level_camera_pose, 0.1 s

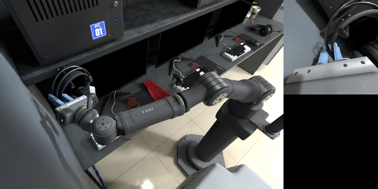R -284 451 350, -83 -2 56, 51 36 78, 19. Camera 887, 2 78 63, 100 -3 0
R429613338417498556551536578019

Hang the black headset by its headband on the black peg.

R429613338417498556551536578046
